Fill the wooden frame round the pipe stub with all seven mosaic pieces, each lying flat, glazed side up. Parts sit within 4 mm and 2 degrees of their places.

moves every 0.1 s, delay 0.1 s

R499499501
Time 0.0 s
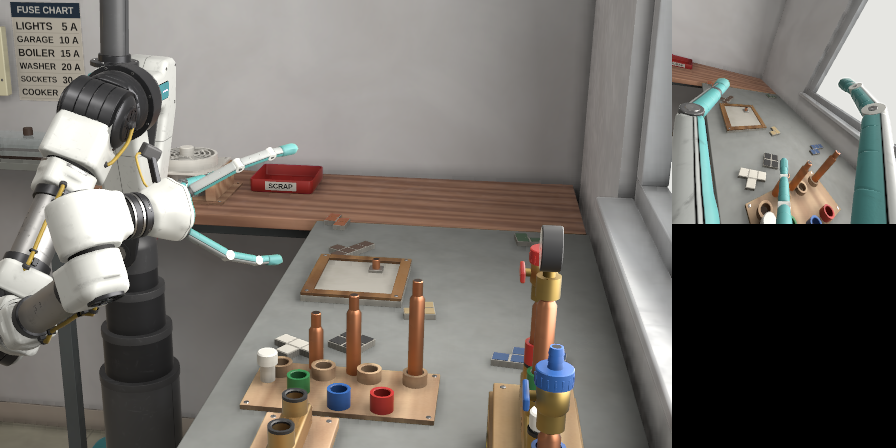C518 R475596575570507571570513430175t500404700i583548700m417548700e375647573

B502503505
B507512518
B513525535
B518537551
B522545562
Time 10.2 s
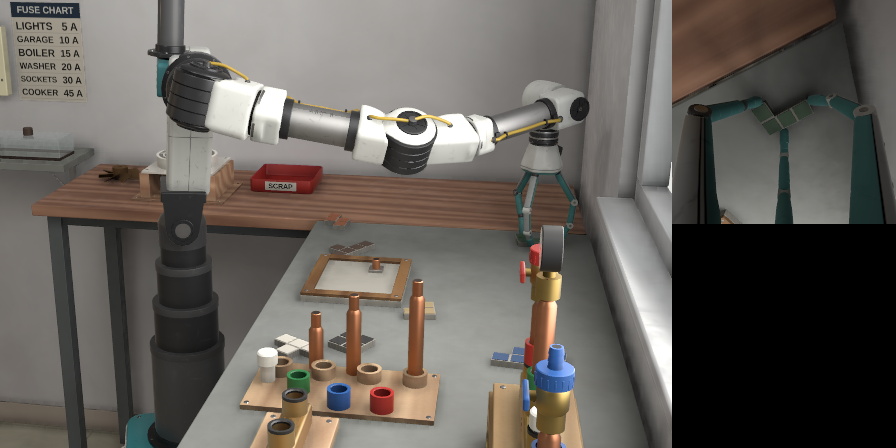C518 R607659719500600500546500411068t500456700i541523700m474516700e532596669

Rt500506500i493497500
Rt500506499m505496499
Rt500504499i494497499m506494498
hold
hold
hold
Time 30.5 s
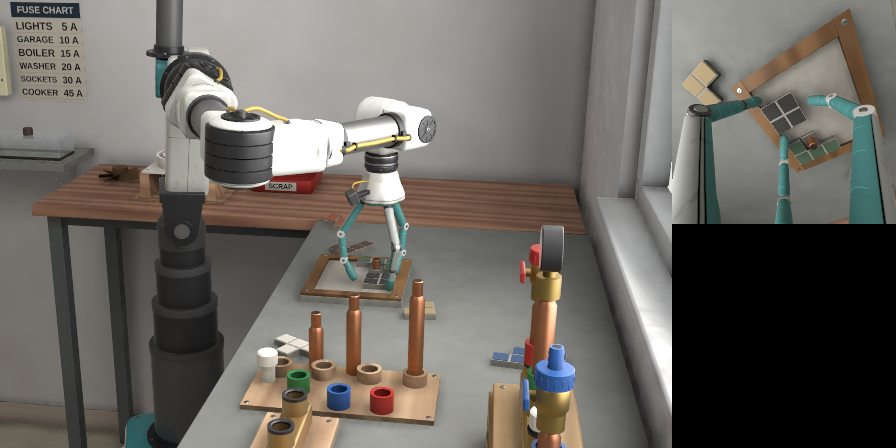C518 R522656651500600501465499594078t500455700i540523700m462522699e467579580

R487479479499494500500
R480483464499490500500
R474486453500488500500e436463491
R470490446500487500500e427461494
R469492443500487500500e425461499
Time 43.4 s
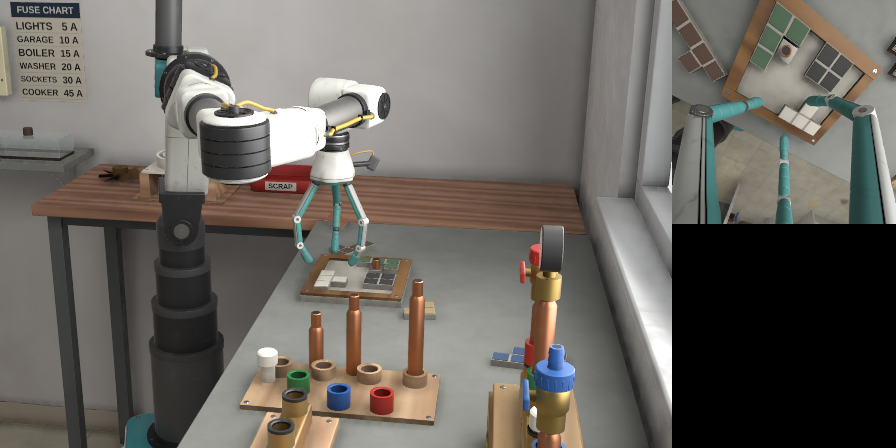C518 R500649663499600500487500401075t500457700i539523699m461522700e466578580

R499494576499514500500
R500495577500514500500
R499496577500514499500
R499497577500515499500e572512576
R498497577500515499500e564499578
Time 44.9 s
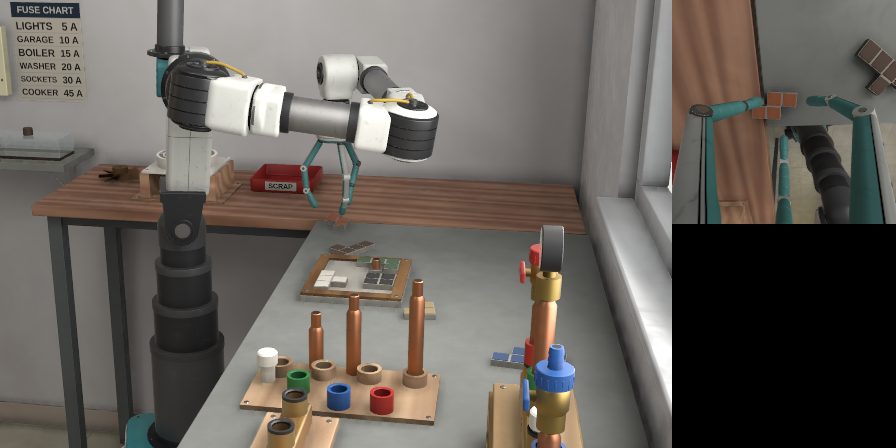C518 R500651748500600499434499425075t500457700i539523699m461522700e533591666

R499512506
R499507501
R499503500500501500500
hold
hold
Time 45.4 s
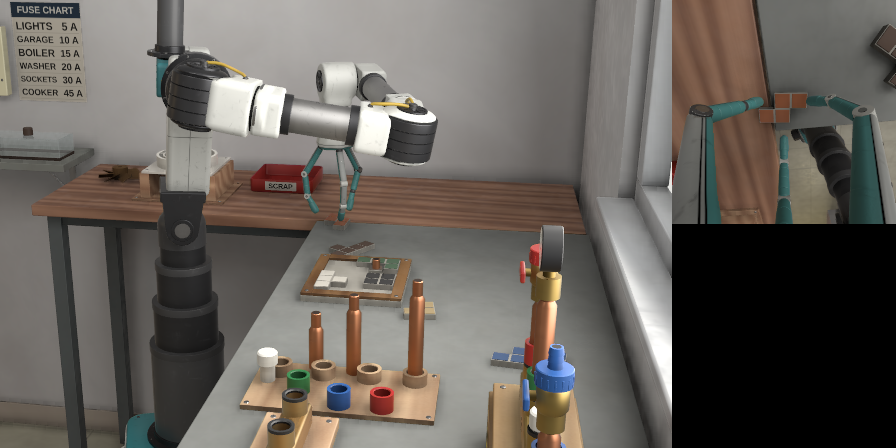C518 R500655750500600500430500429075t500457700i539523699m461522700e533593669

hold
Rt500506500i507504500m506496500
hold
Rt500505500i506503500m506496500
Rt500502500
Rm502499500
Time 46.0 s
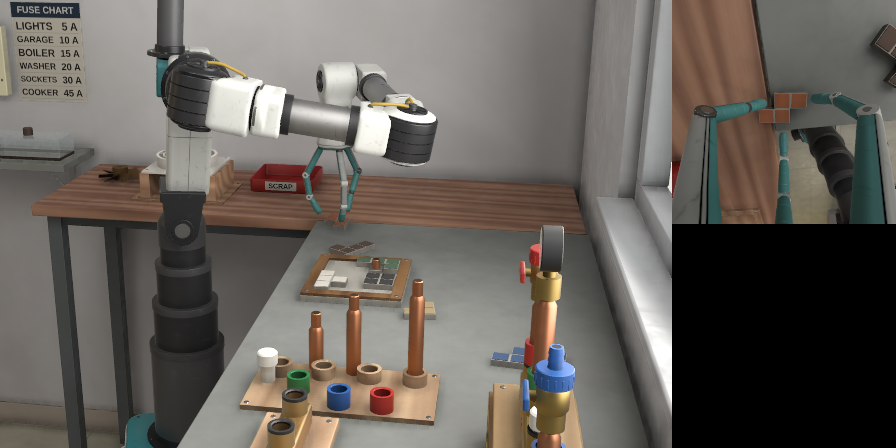C518 R500655750500600500430500429071t500464700i546526699m468518700e533593669

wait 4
R497502501
R497505500
R496509500
R498511500
R498510500
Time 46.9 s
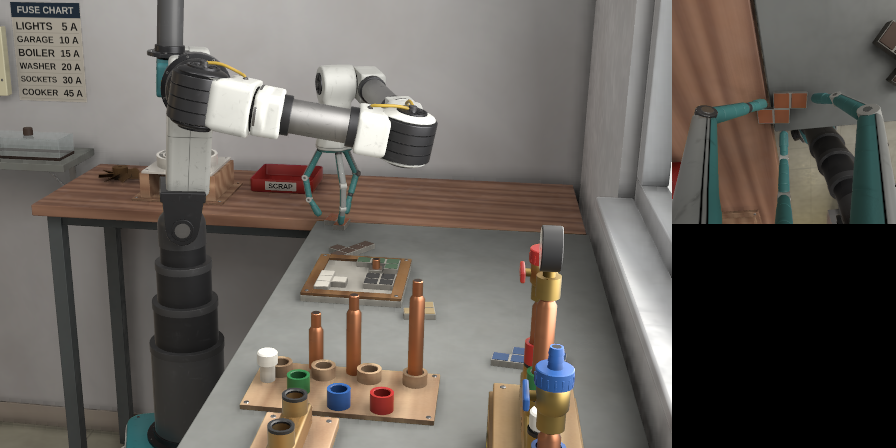C518 R499657750500600500430500429071t500464700i546527699m469518700e532595669

R499508501
hold
hold
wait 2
Rt500505500i493496500m505497500
hold
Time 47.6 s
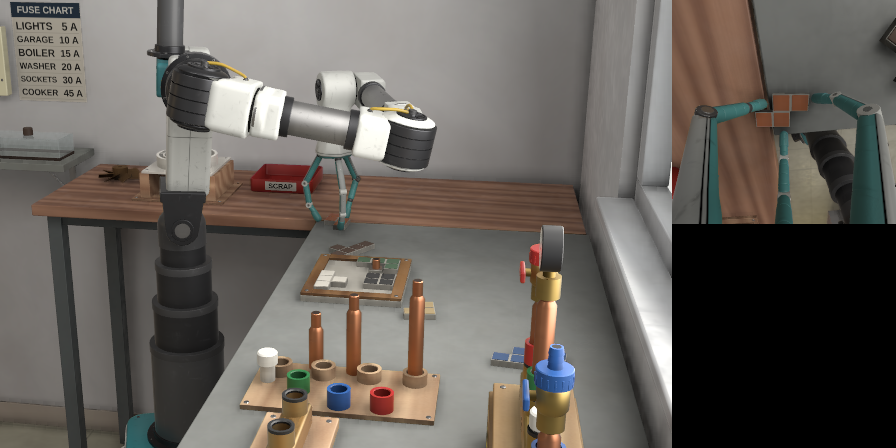C518 R499659750500600500430500429071t500464700i546527699m469518700e532596669

Rt500505500i493496500m505497500
Rt500505500i495497500m505497500
Rt500505500m505497500
Rt500505500i495497500m506497500
Rt500506500i493496500m507497499
Rt500507499i493496499m508496498
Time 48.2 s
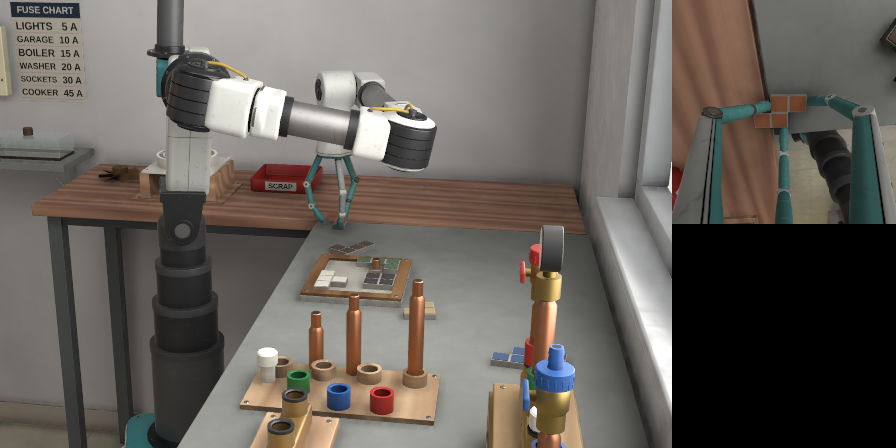C518 R499659750500600500430500429055t500471700i539523700m476514701e532596669

Rt500508498
Rt500509498i493495499m507495498
Rm506494498
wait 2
R499494501
R499488500
R499479501
R498473501
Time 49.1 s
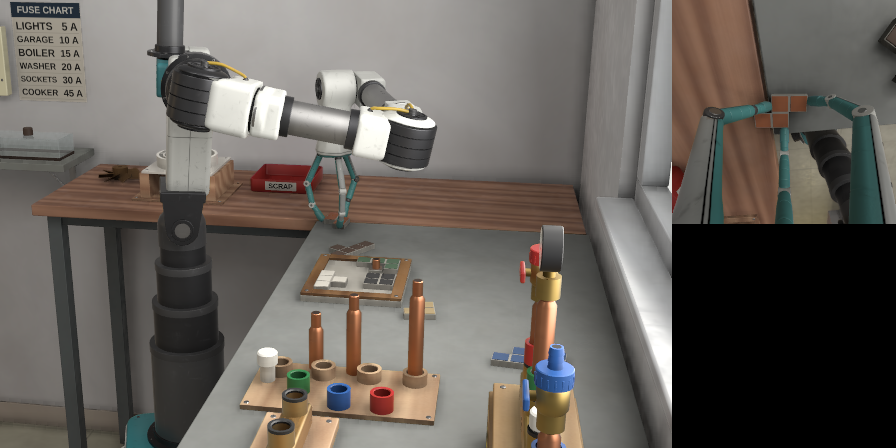C518 R499658750500600500430500429054t500473700i539523700m476514700e532595669

R498477501
hold
R499494500
hold
hold
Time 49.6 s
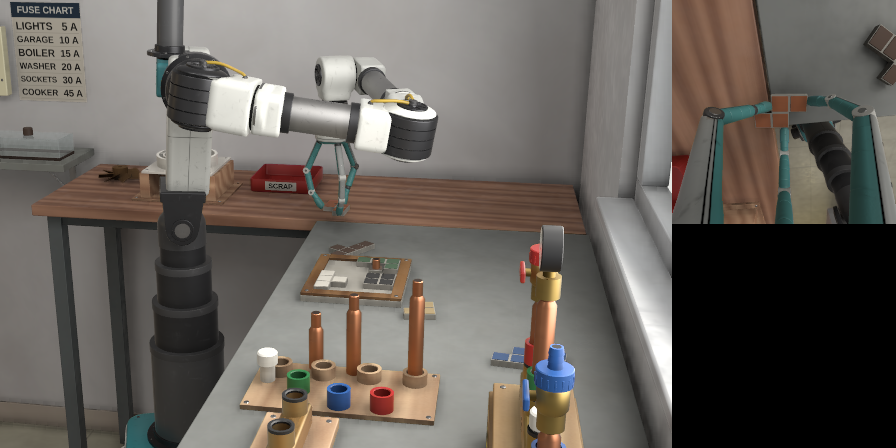C518 R499651750500600500430500429054t500473700i539523700m476514700e533592670

hold
R500498487500505500500
R501496471500512500500
R502494452500520500500
R502493440500527500500
R502492433500533500500
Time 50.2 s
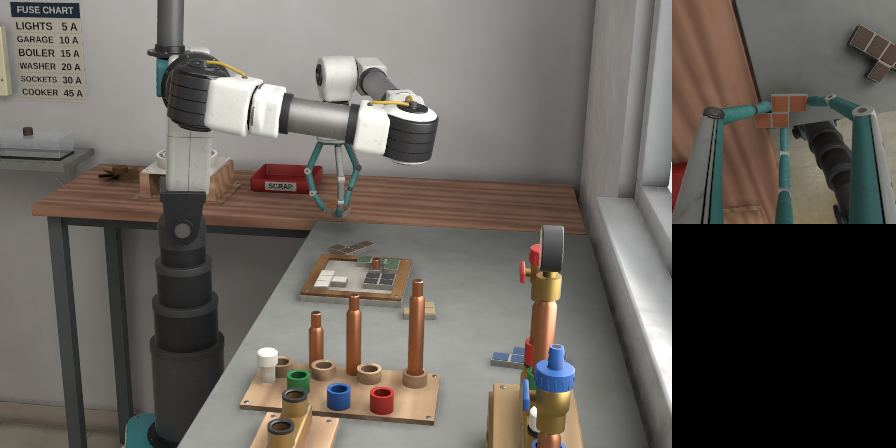C518 R500651743500600500423500436054t500473700i539523700m476514700e532592662

R502493430500536500500
R503493429499538500500
R503493429499539500500
R503493430499540500500
R503493430499540500500e448488417
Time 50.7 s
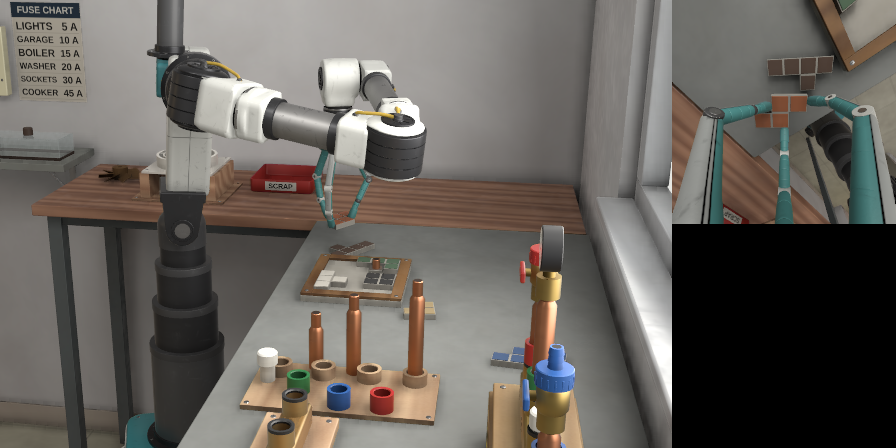C518 R502648716500600501402500479054t500473700i539523700m476514700e524591631

R502494430499539500500e439485418
R502495430499539500500
R502497430499537500500
R502500431499535500500
R502505440499530500500
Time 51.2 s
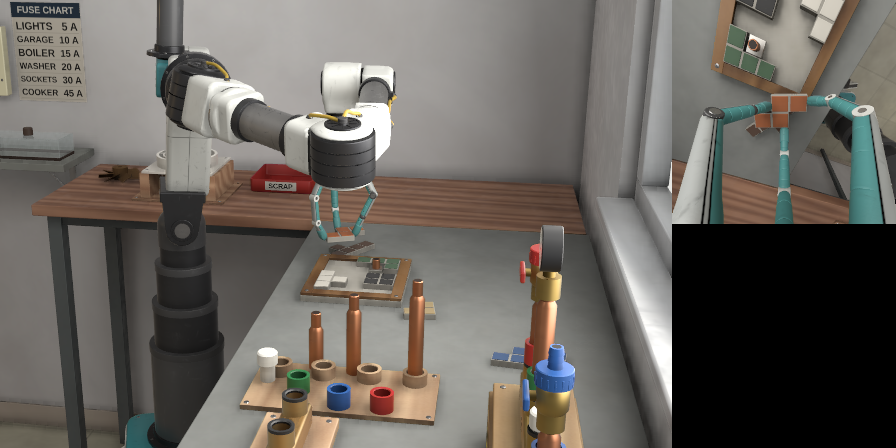C518 R504646687500600500405500533054t500473700i539523700m476514700e501586600

R502509452499525500500
R501513471499517500500
R500513486499511500500
R499511496
hold
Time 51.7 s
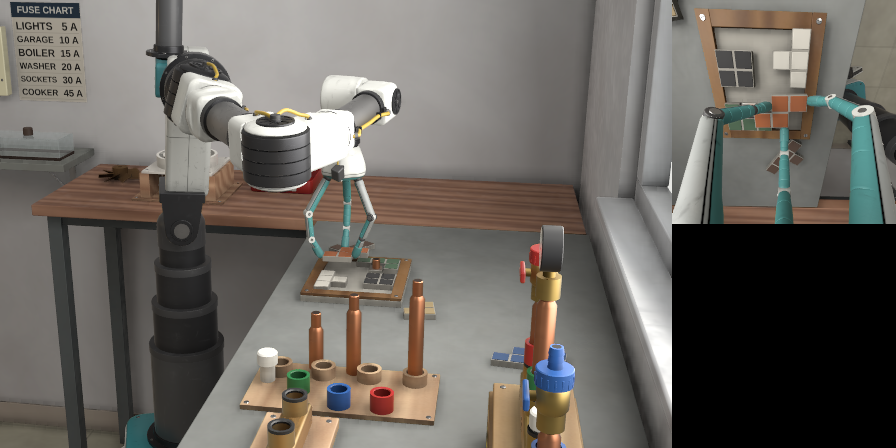C518 R505650669500600500421500561054t500473700i539523700m476514700e479582585

R499502501
hold
hold
R499501500
R498502499501500499500
R498503499
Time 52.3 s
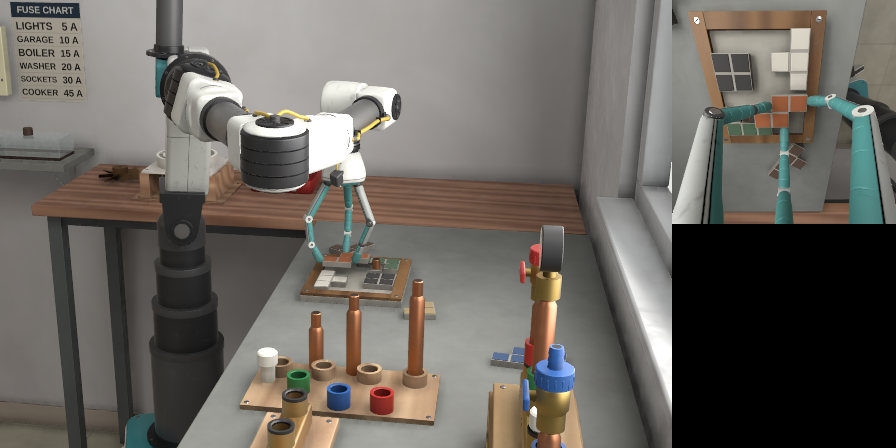C518 R505652669500600499422500563054t500473700i539523700m476514700e479582585

R498504500
R499505501500500500500
R500506501
R500505501
R499503501
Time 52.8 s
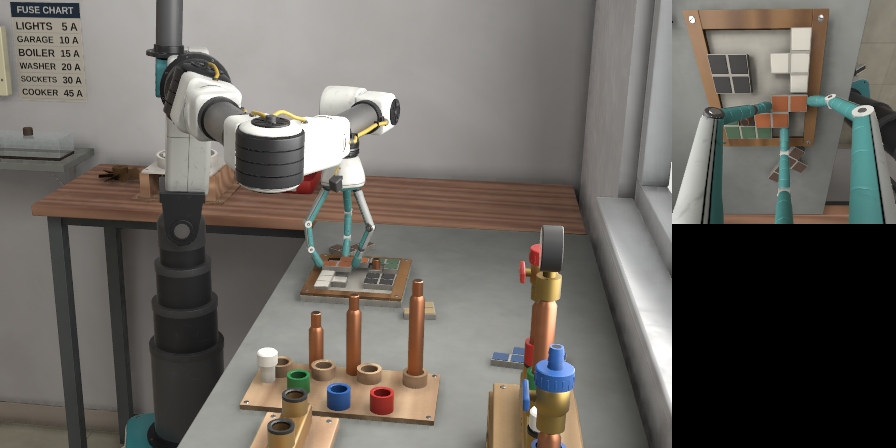C518 R505655668500600500422500563054t500473700i539523700m476514700e478582584

hold
hold
hold
Rt500495500i507504500m495503500
hold
Rt500494500i508504500m494503500
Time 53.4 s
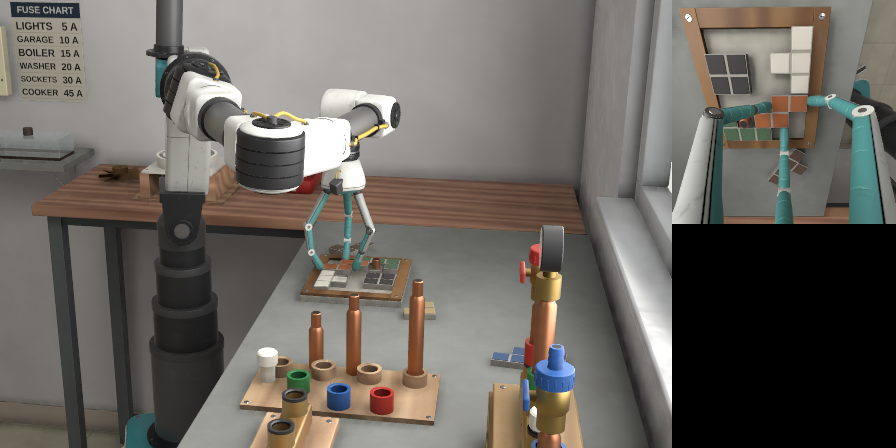C518 R505656668500600500422500563059t500470700i542525700m474516700e477583584

Rt500495500i504502500m495503500
Rt500495500i501500500m496502500
Rt500496500i499499500
hold
Rm499500499
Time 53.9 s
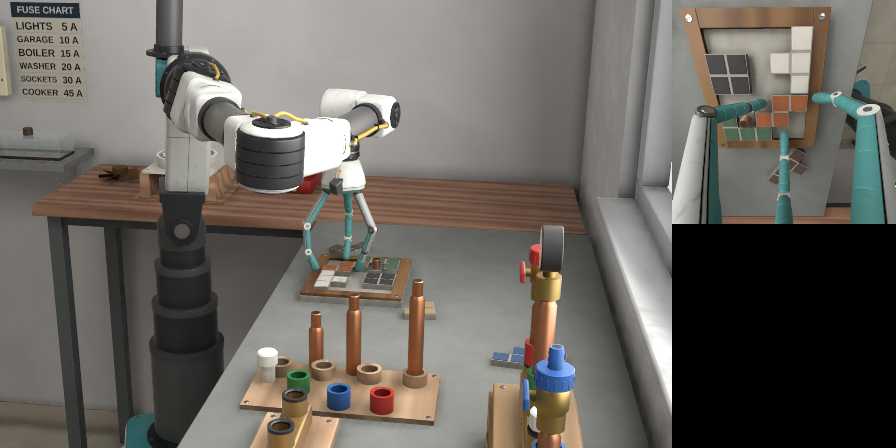C518 R505655668500600500422500563073t500462700i547527700m468519700e477583584

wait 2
R499492501t500500499
R500484500
R506479492500499500500
R514478482500498500500
R525482468500497500500
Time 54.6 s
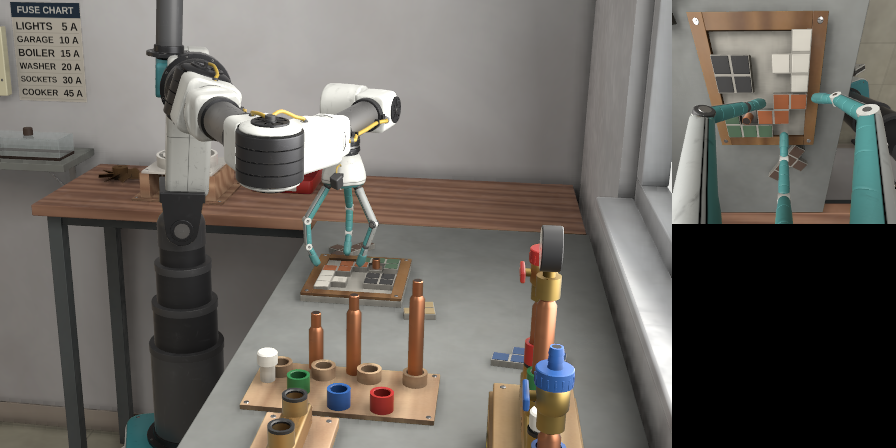C518 R505652668500600500422500563073t500462699i547527700m467519699e477582584

R533486457500497500500
R539491449500496500500
R541494446500496500500
R542496445499495499500
R542499445499496499500
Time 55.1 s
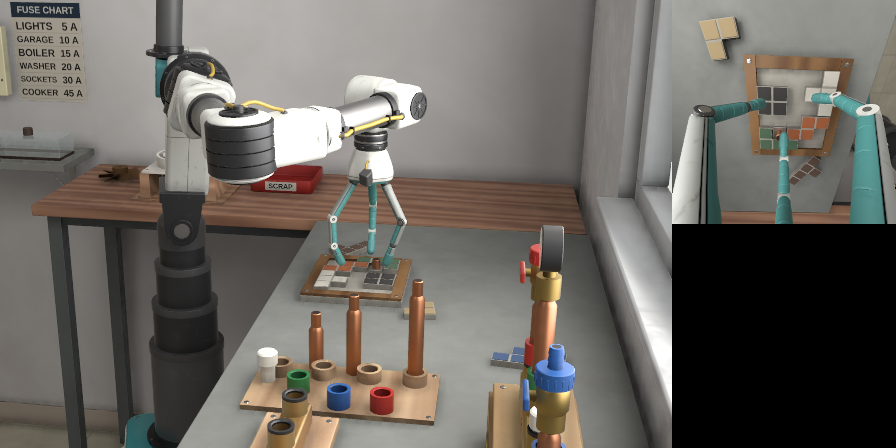C518 R519647652500600501419499559073t500462699i547527700m467519699e466578580

R542501445499496499500
R541505447499496500500
R535510454499495500500
R527515465499495499500
R516517479
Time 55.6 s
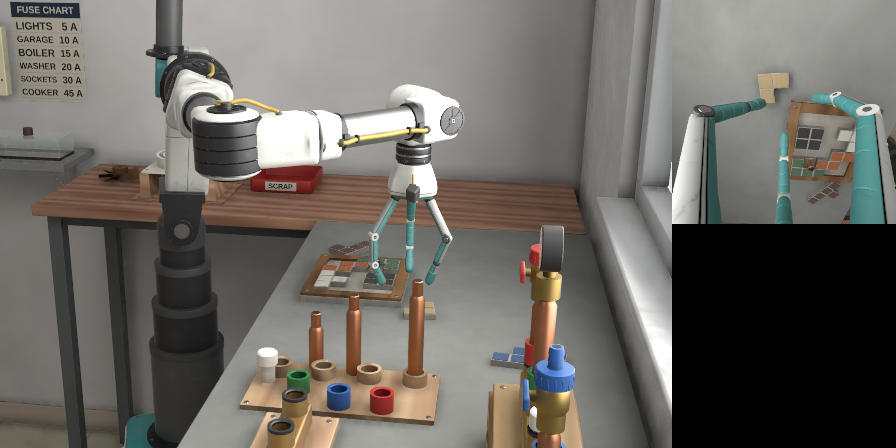C518 R536648630499600501416499554073t500462699i547527700m467519699e463577579

R507516490
R502511497
R500506500500499500500
hold
hold
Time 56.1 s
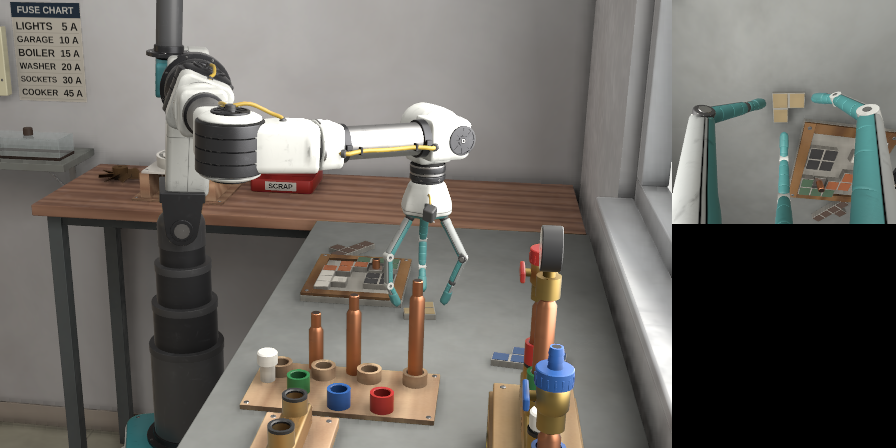C518 R540654625500600500414500551073t500462699i547527700m467519699e463577579

hold
hold
R499501501
R499504501500499499500
R499508501
R499511501
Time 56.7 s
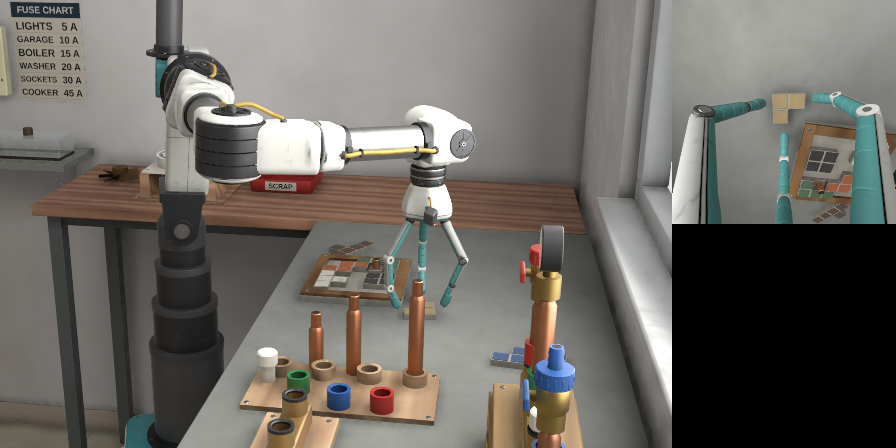C518 R540656625500600500414500550073t500462699i547527700m467519699e464577579

R499510501
R499508501
hold
hold
hold
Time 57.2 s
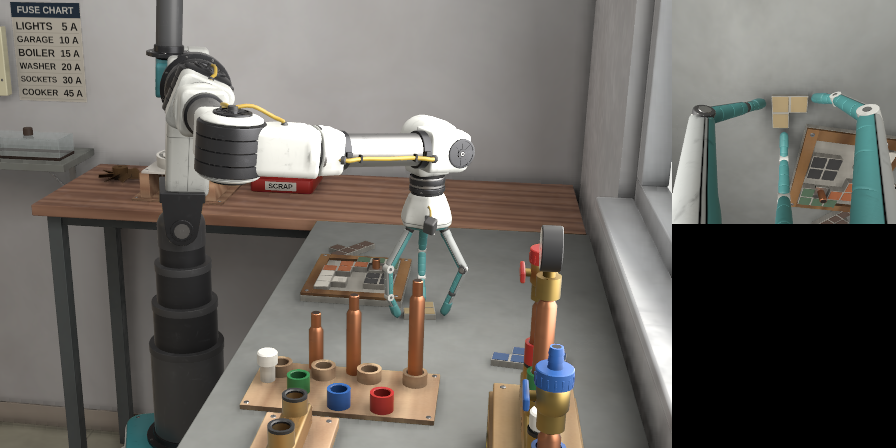C518 R540659625500600500413500550073t500462699i547527700m467519699e464578579

hold
Rt500504501i492496500m505497501
hold
Rt500505500i493496499m505497500
Rt500506500i496497500m506496500
Rt500506500
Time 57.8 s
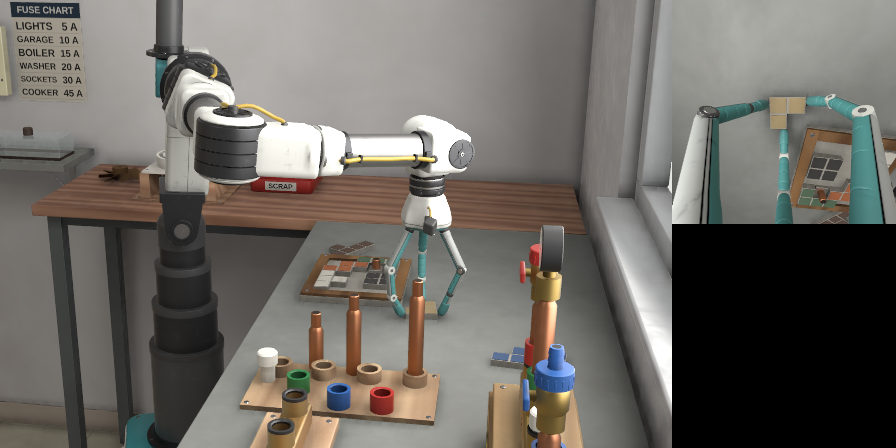C518 R540659625500600500413500550058t500468700i538522699m473516700e464578579

Rt500505500m505497499
Rt500506499i497498499m507496498
Rt500507499i495497499m507495498
Rt500508498i494496499m506494498
Rt500508498i493496499m506493498
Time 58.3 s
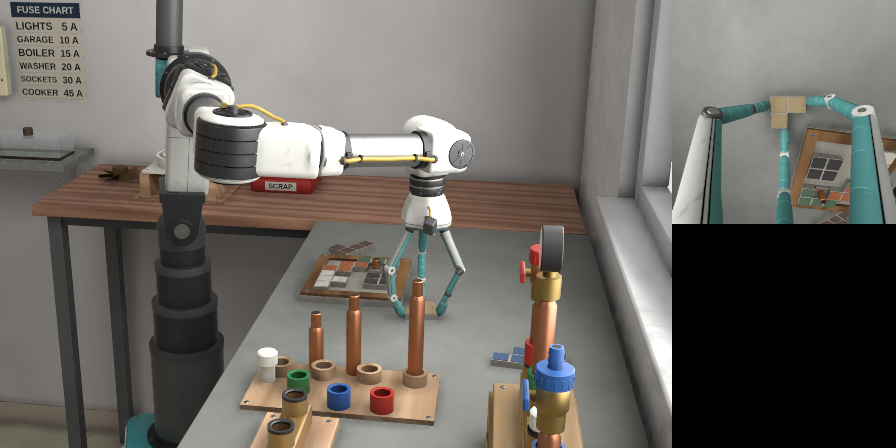C518 R540659625500600500413500550056t500471700i538522700m475515700e464578579

Rt500508498i493495499
hold
hold
R499493501
R499487501
R499478501
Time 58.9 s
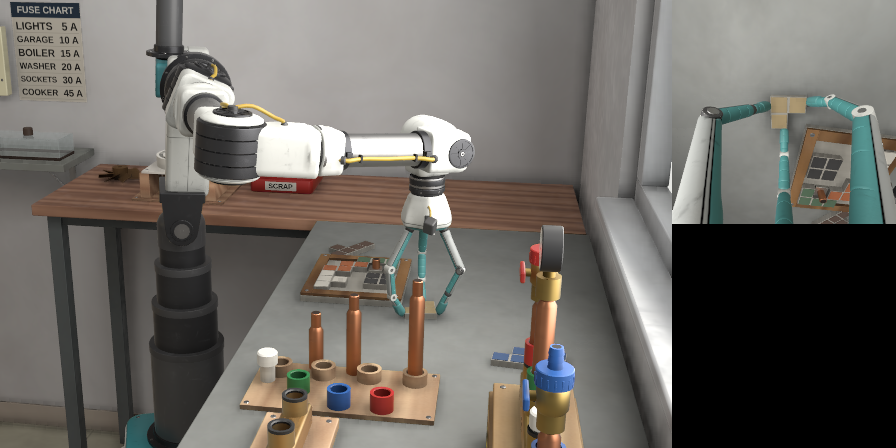C518 R540659625500600500413500550055t500471700i538523699m475515700e464578579

R499473501
R499477501
R499485501
hold
hold
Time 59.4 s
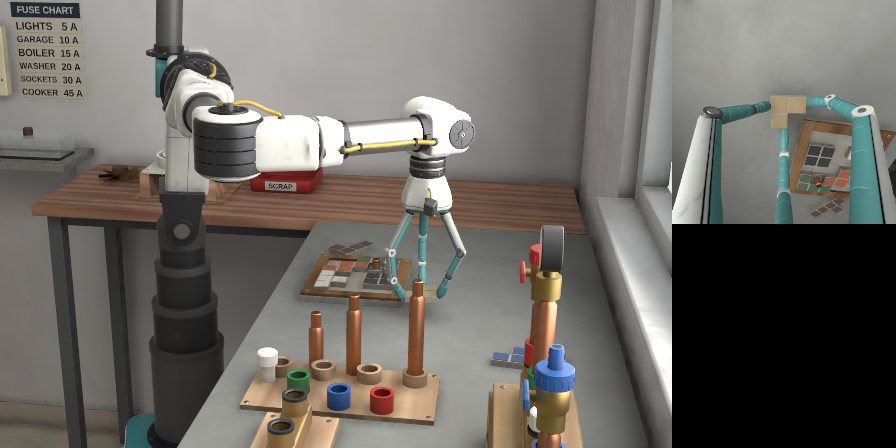C518 R540651625501600500413500550055t500471700i538523699m475515700e463577579

hold
hold
R494497507500493500500
R489496514499484500500
R483495522499471500500
R479495527499462500500
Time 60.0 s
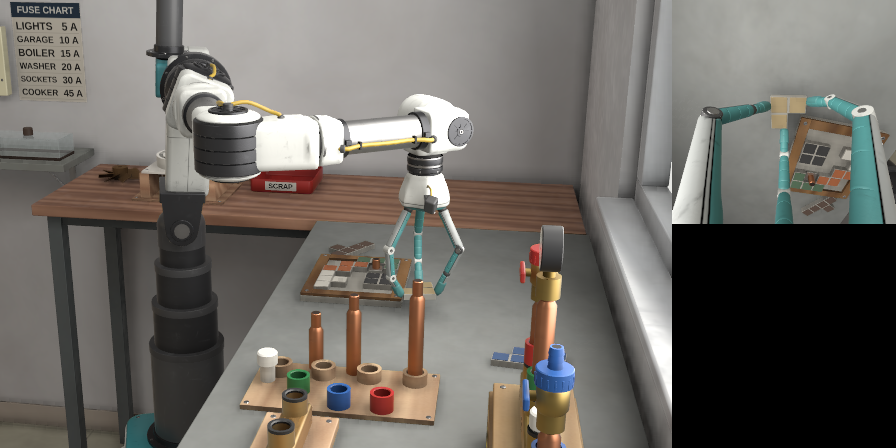C518 R538651627500600500409500542055t500471700i538523699m475515700e463577579

R477494530500454501500
R476494532500449501500
R476494532500446501500
R476494533501445500500
R476494532501444500500
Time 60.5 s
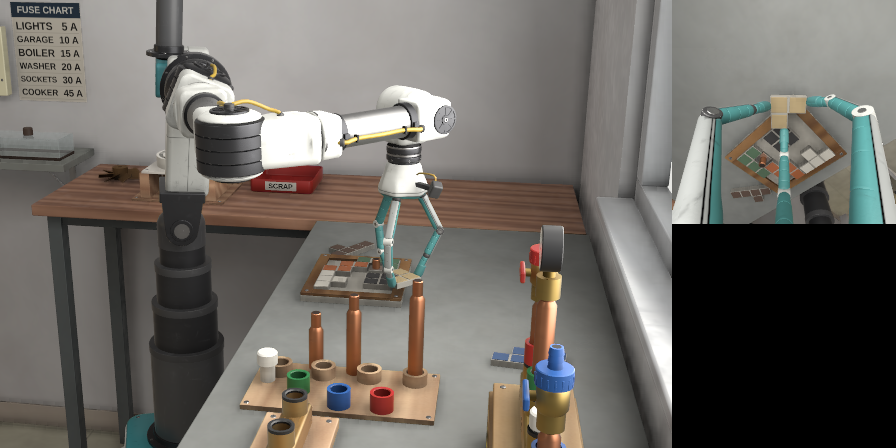C518 R530649638500600499402500478055t500471700i538523699m475515700e464577579

R475495532501444500500
R475495532500444500500
R476495533500444500500
R476495533500444500500
R476495532500444500500
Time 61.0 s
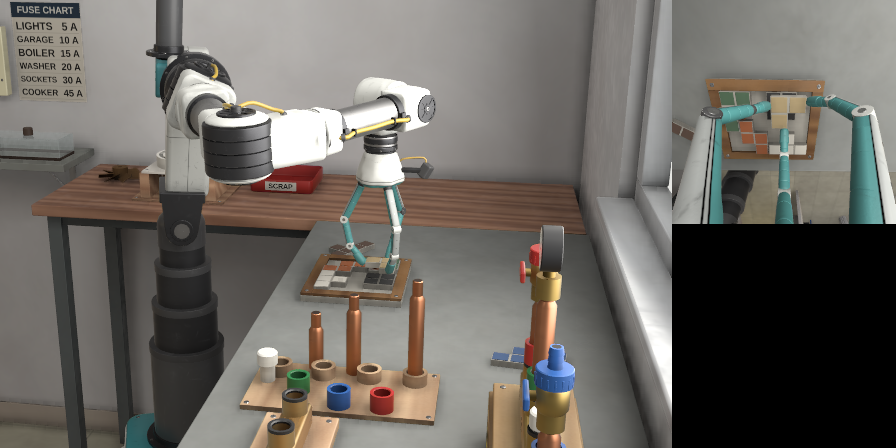C518 R520647651500600500445500416055t500471700i538523699m475515700e466578580

R476496532500445500500e514502504
R475496532500445500500e515500505
R476497532500445501500
R476498532500445501500
R476500532500447501500
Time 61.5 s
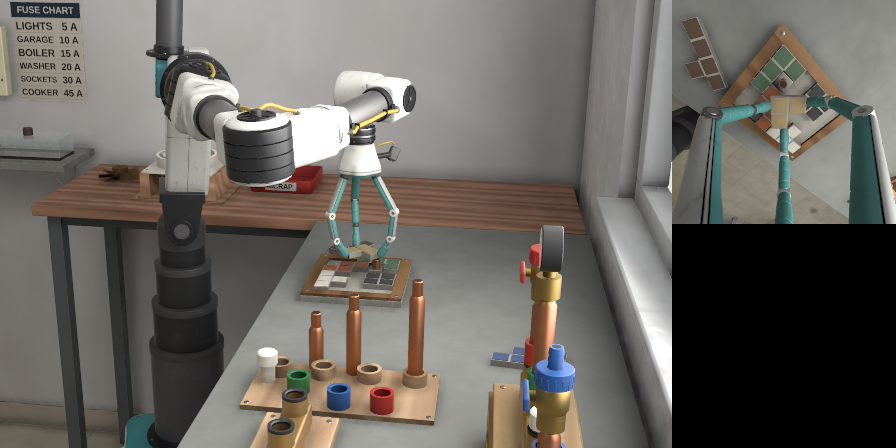C518 R511646663500600500518500402055t500471700i538523699m475515700e474579583

R476502531500450500500
R479506527500457500500
R484509521500465500500
R490512513500475500500
R494513507501484500500
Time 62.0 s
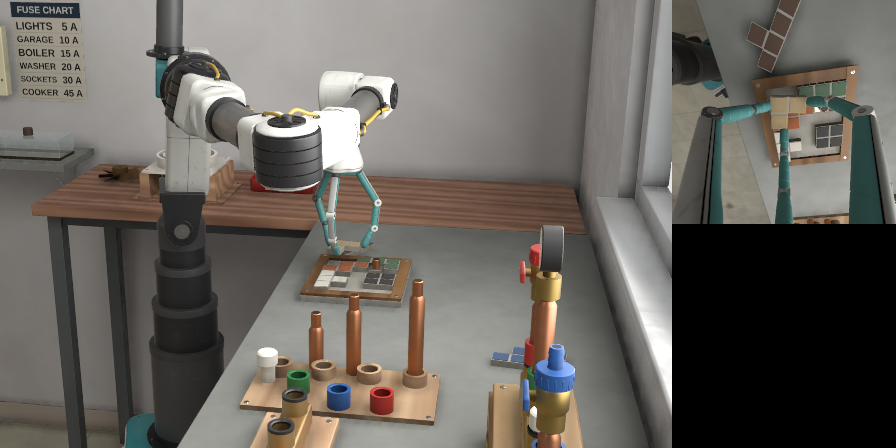C518 R503649673500600500572500430055t500471700i538523699m475515700e484582588

R497511503
R498507501
hold
hold
hold
